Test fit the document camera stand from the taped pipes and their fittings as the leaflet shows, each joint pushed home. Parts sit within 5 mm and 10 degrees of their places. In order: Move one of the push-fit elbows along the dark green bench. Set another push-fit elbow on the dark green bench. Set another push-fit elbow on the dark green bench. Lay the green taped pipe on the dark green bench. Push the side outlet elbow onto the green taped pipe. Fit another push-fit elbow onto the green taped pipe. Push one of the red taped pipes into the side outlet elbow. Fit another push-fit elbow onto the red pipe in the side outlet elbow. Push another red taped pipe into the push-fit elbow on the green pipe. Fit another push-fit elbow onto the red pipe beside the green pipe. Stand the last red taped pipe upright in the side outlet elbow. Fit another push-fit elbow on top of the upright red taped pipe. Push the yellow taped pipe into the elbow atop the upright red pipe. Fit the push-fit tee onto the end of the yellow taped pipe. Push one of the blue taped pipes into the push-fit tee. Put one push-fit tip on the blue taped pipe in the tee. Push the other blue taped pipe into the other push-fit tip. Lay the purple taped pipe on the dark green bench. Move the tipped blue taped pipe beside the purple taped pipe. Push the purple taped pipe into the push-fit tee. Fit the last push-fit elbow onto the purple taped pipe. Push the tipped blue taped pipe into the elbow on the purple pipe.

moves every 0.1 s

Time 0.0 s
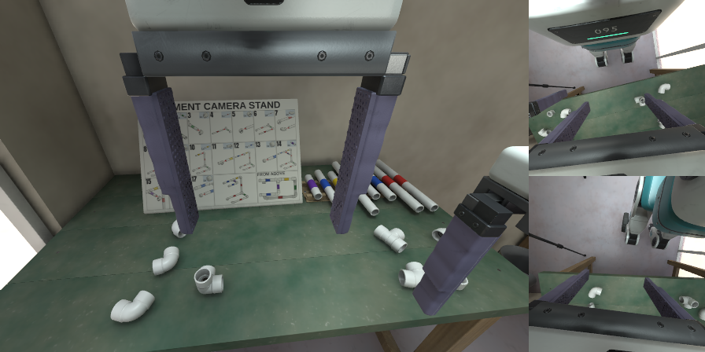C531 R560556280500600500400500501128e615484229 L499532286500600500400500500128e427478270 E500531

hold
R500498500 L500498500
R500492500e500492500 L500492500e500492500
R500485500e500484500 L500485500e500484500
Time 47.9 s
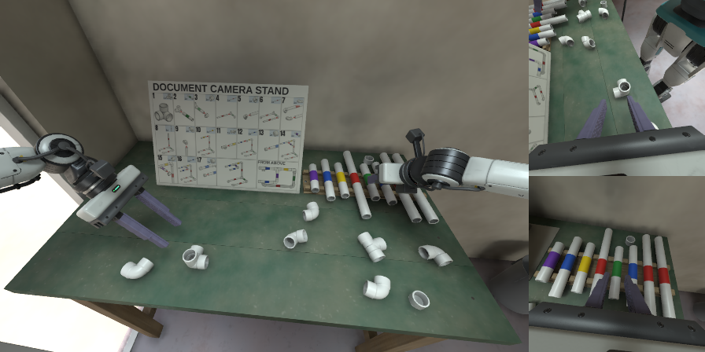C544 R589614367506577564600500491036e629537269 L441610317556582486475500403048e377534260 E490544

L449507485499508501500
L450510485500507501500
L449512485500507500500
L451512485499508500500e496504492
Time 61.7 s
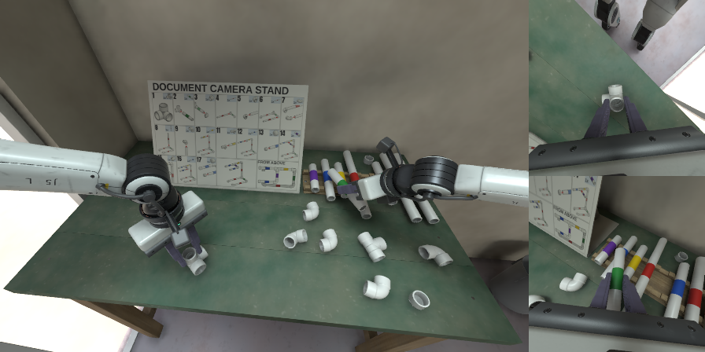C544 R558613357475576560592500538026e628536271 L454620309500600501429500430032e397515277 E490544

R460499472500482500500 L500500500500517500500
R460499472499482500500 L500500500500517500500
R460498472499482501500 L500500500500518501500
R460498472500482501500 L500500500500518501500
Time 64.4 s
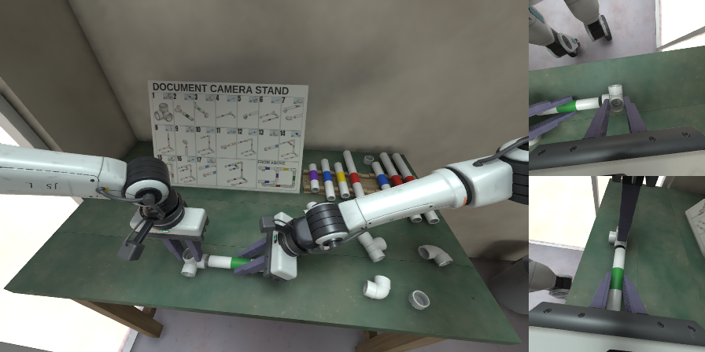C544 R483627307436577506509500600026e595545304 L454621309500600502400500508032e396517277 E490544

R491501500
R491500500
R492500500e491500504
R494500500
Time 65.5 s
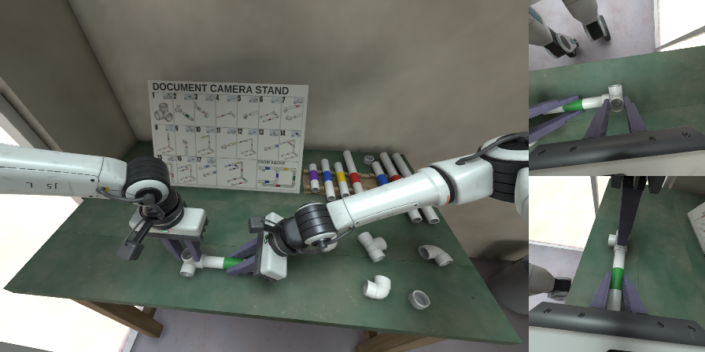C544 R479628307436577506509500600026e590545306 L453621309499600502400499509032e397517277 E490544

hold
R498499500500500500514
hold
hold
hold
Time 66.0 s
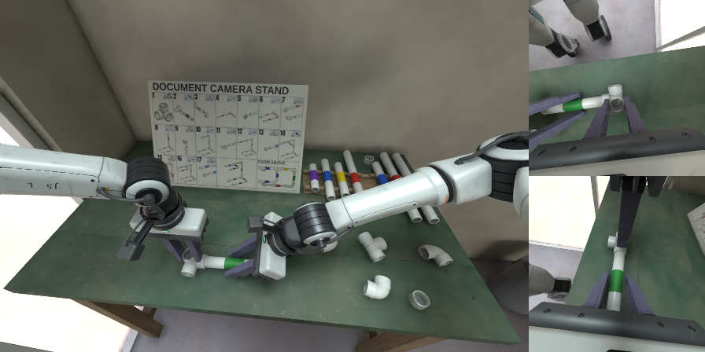C544 R478628307436577506509500600040e590545306 L454621309499600502400499509032e397517277 E490544

R502498500
R505494499
R510489499
R516482499
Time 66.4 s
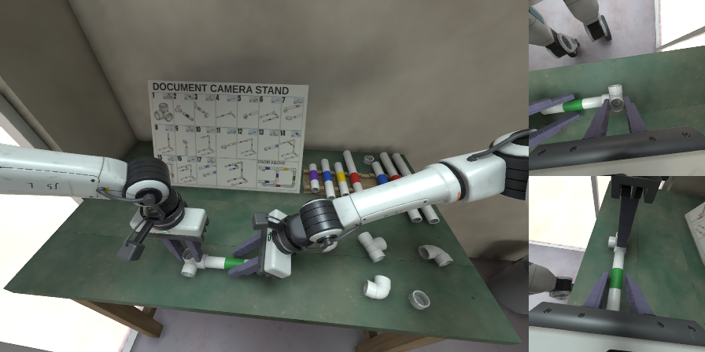C544 R481624307436577506509500600040e593543305 L454621309500600502400499509032e397517277 E490544

R522480498500501498500
R527483497499502495500e518476492
R531489496497502491506
R534496495496503486500
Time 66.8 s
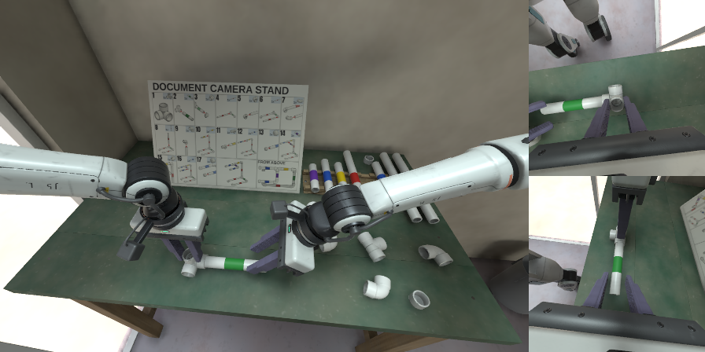C544 R494617305444583506512501599040e601534301 L454621309500600502400499509032e396517277 E490544

R536500494495504484500
R538501494495505483500
R539501493496505483500e499482498
R538501493496505483500
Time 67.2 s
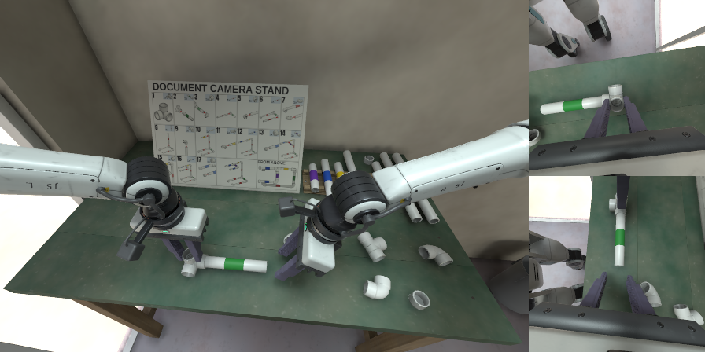C544 R511618302467594503520504598046e603526300 L454621309500600502400499509032e396517277 E490544

R538500494495505482500
R538500494495505482500
R538500494495504483500
R538500493495504483500
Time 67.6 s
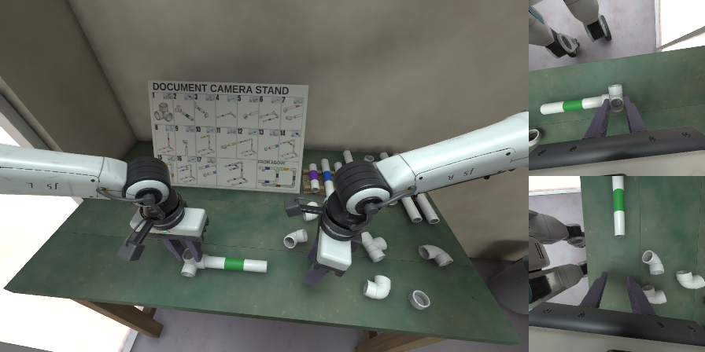C544 R528617299492600497528505596046e602521299 L454621309500600502400499509032e397517277 E490544

R539499494496505483500e494489501
R538498494496505483500
R538498493496505483500
R538498493495505483500e498503502
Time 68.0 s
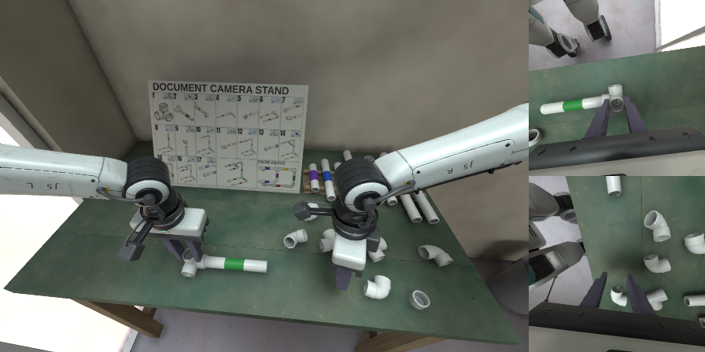C544 R545617296518598490537503593046e601517299 L454621309500600502400499509032e397517277 E490544

R533497494496504485500e499507502
R525498495497503488500
R515499497498502493500
R506500499
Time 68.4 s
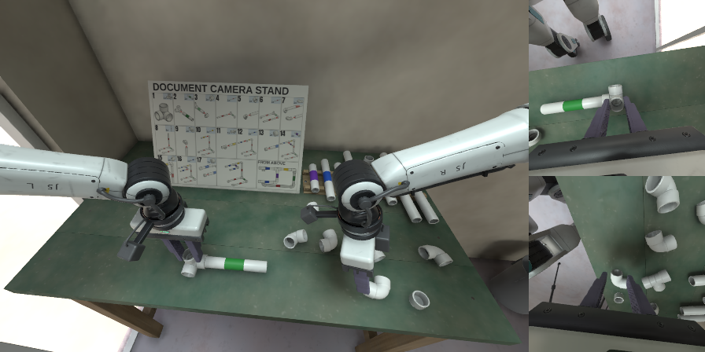C544 R554616294531594485541501591046e601519300 L454622309500600502400499509032e397517277 E490544

R501500500500500499500
R500500500
hold
hold
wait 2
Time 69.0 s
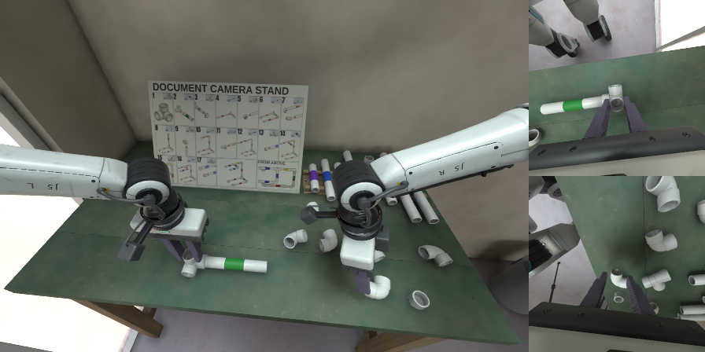C544 R555616294531594485541501591046e600519300 L454622309500600502400499509032e397517277 E490544

R503510498 L500498500
R507520496e507517499
R509526496e509525498 L501498500
R508526497
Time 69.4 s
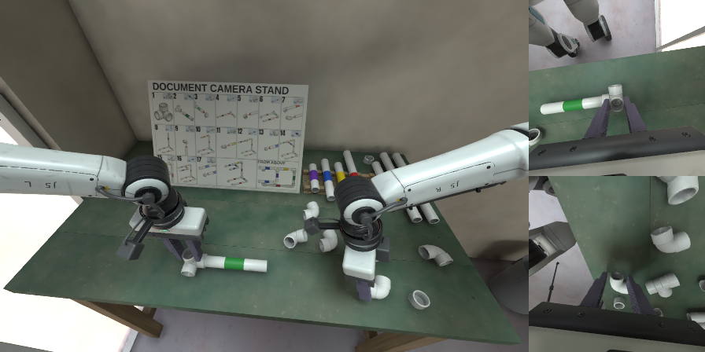C544 R558625293532594485541501591046e602525300 L454621309500600502400499509032e396517277 E490544

R506518497
R503510498e505509498
Re504508498
L500500500
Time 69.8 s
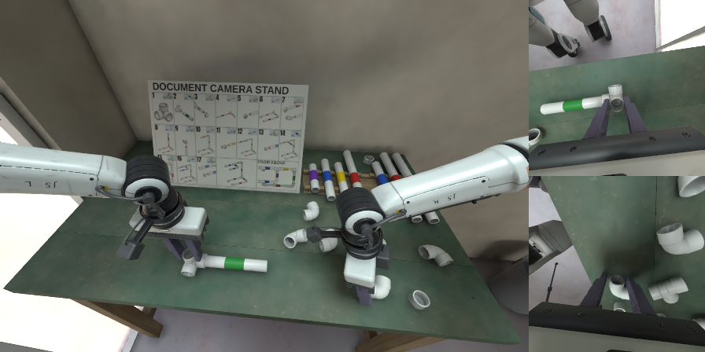C544 R559629292531594485541501591046e604530299 L454621309500600502400499509032e396517277 E490544

hold
R500500500500499500460
R500500500500499500460
R500500500500500500460
hold
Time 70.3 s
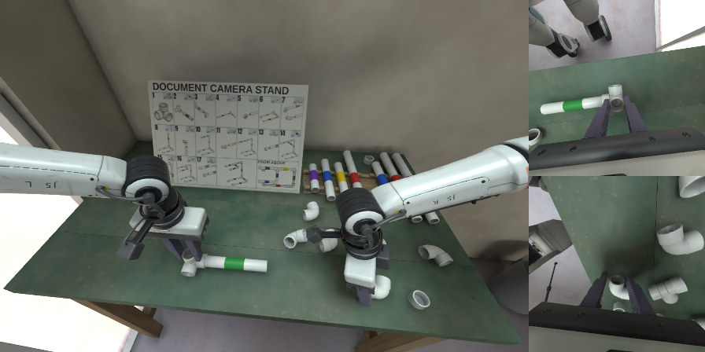C544 R559629292532594485540501592046e604530299 L454621309500600502400499509032e396517277 E490544

hold
R500500500500500500490
R500499500500500500490
R500494500500500500490
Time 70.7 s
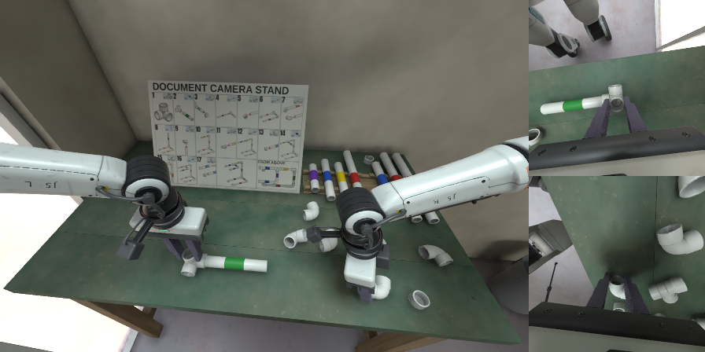C544 R559628292532594485541501591032e604530299 L454621309500600502400499509032e397517277 E490544

R500487500
R499479500500499500500
R498474500500496500500
R494480501500491500500
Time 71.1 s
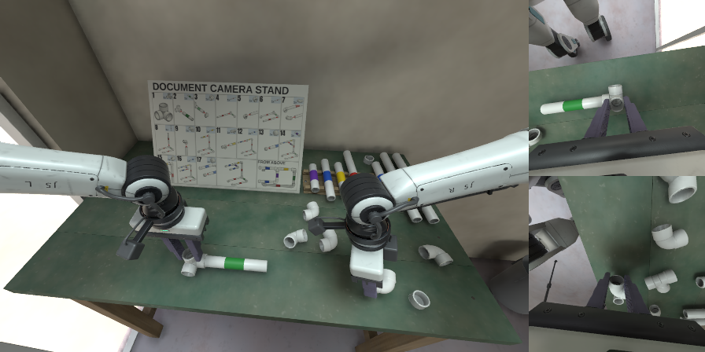C544 R558619292531594487536500593032e606526297 L454621309500600502400499509032e396517277 E490544

R490490501500486500500
R488497501500483499500
R487499502500482500500e479494512
R486500502499482500500e481495511
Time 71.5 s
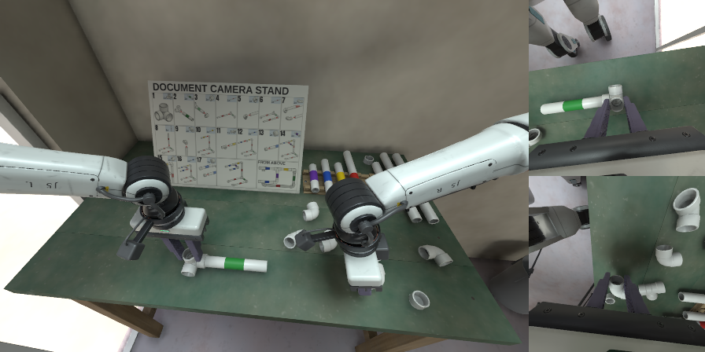C544 R553618293534594496511501599032e599524302 L454621309499600502400499509032e397517277 E490544

R486500502500481500500e481498510
R486500501500481501500
R486499501500482501500
R486498502500482500500
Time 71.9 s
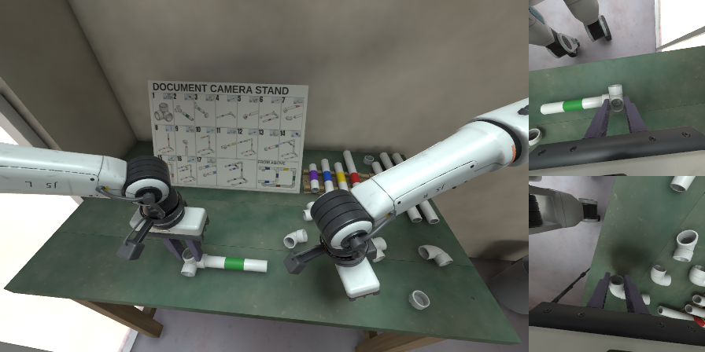C544 R546617294534594506482501598032e591523306 L454621309499600502400499509032e397517277 E490544

R486498502500481500500
R486497502500481500500
R486497501500481500500
R485497501500482501500
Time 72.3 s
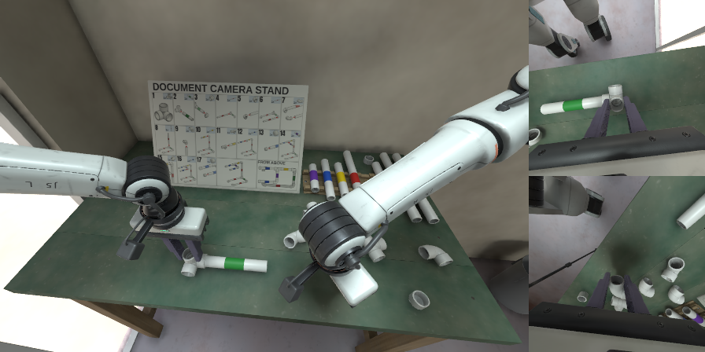C544 R540616294531594516454500589032e584522308 L454621309499600502400499509032e397517277 E490544

R485496501500482501500
R485497501500481500500e485493503
R485498501500481500500
R485500501500482500500
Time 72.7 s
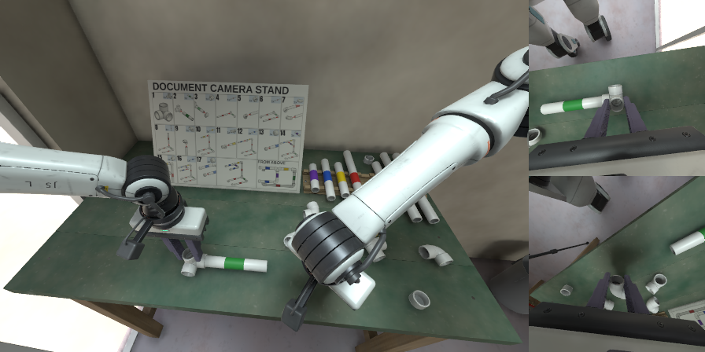C544 R533615295525594524430500572032e578520310 L454621309500600502400499509032e397517277 E490544

R485503501500482500500
R485506501500481500500
R485508501500481500500
R484510500500481501500
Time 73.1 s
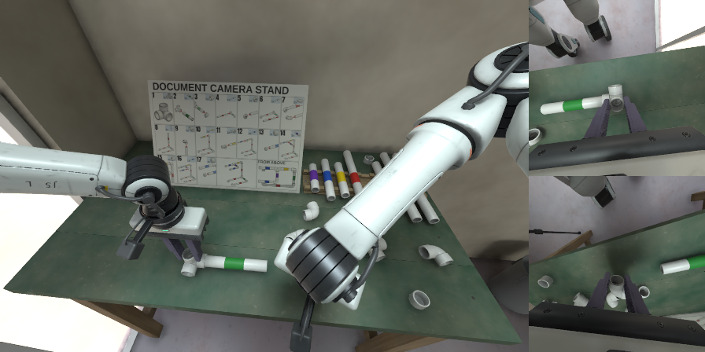C544 R527617295518594529414501552032e572521311 L454621309499600502400499509032e397517277 E490544

R484511500500481501500
R485511501500481500500
R484511501500482500500
R484512500500483500500
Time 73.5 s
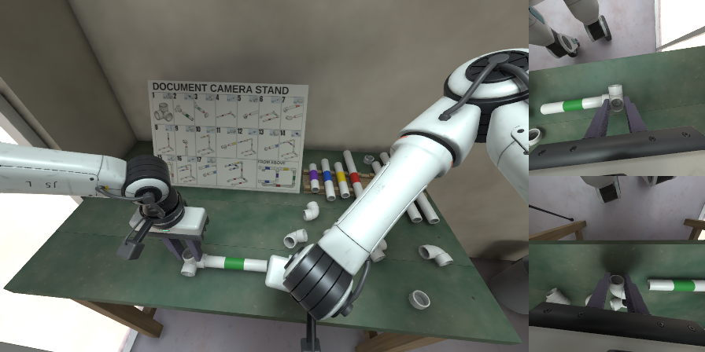C544 R519623296508594533402500522032e568523312 L454621309499600502400499509032e397517277 E490544

R483512500500485501500
R483511501500490501500e486504501
R484509501500496500500
R489505501500499500500
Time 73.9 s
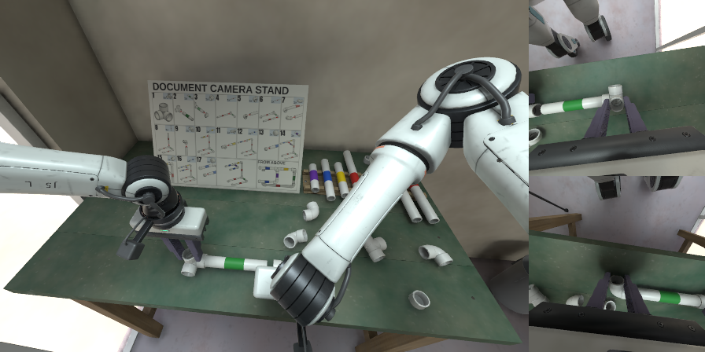C544 R512628296503594534400500509032e561525313 L454621309499600502400499509032e397517277 E490544

hold
hold
hold
hold
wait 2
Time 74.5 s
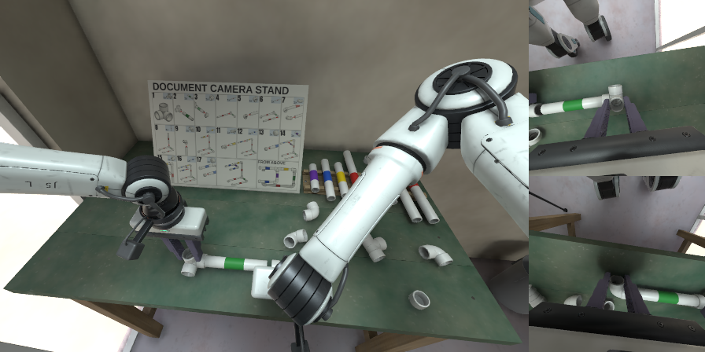C544 R512628296503594534400500509032e561526313 L454621309500600502400499509032e397517277 E490544

R498500500500500499500
R495501501
R492501501500501499500
R491500501
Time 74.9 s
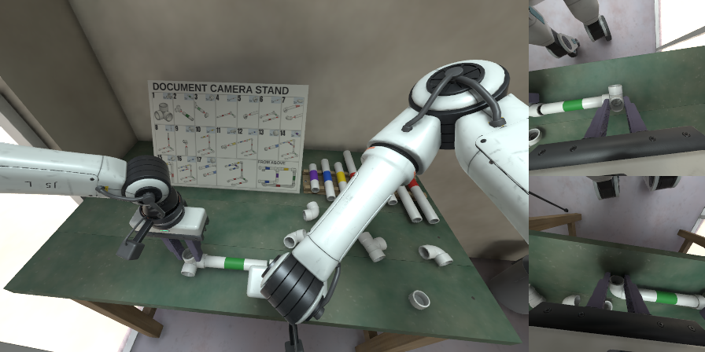C544 R510628296504594534400501510032e558526313 L454621309499600502400499509032e397517277 E490544

R491500501
R492500501
R493500500
R494500501
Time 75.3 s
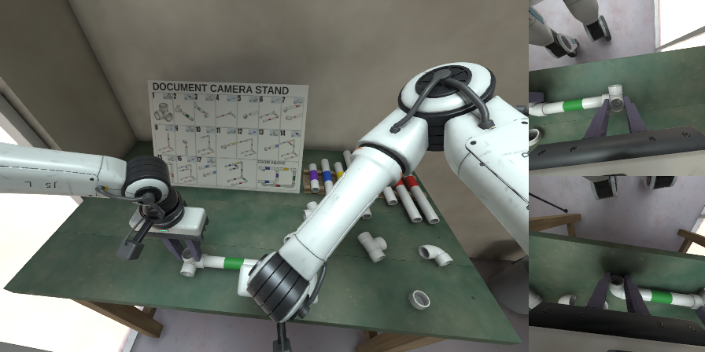C544 R507628297505594534401502511032e555527313 L454621309499600502400499509032e397517277 E490544

hold
R497499501
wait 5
R497499501500499500514
hold
hold
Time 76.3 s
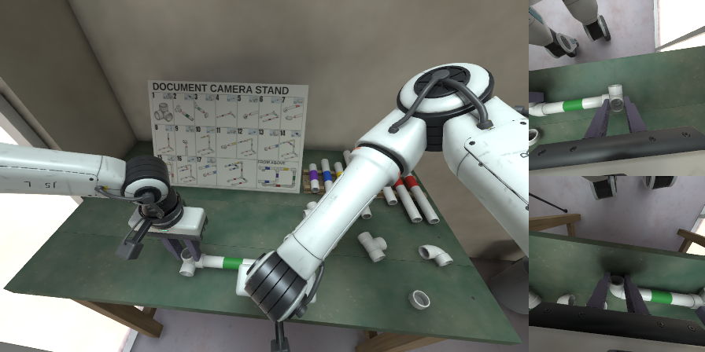C544 R506628297505594534401502510032e555527313 L453621309499600502400499508032e396517277 E490544

R498500500
hold
R500500500500500500500
hold
R501500500
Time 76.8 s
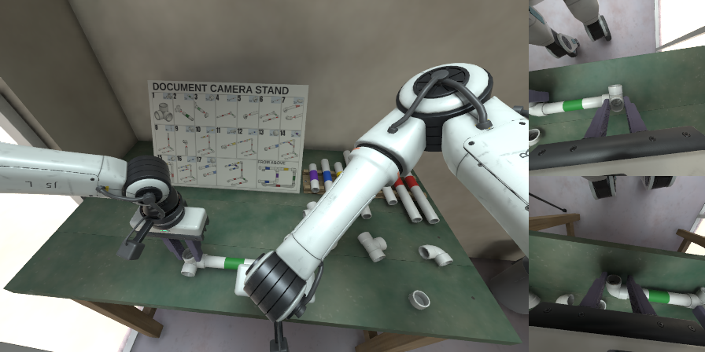C544 R506628297505594534401501510046e555527313 L454621309499600502400499509032e397517277 E490544

R502500500
R502500500
hold
hold
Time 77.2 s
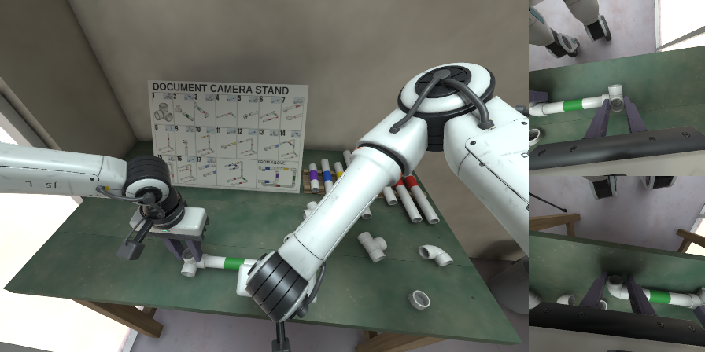C544 R506628297505594534401501510046e555527313 L454621309499600502400499509032e397517277 E490544

R500498499
R500493497
R500485494
R500477492
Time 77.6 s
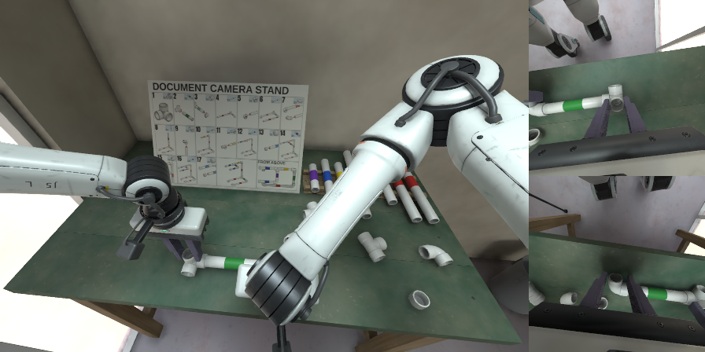C544 R506623295504594534401501510046e555525313 L454621309499600502400499509032e397517277 E490544

R501475494500502501500
R503479499500506503500
R507486506501510505490
R510494513501514507500
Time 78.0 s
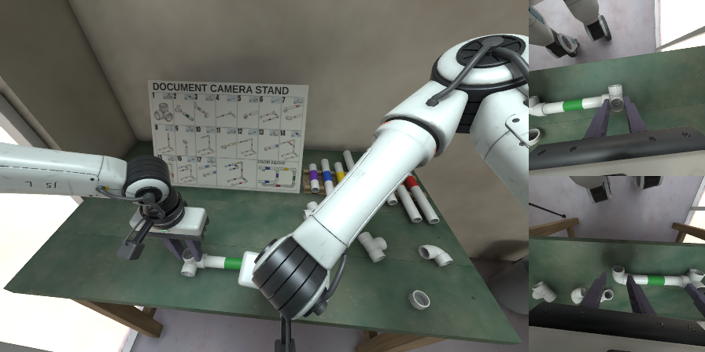C544 R508615296503594534402495521046e560520312 L454621309499600502400499509032e397517277 E490544

R511499518501516508500
R512500518501516508500
R512499518501516508500
R513500519501516509500
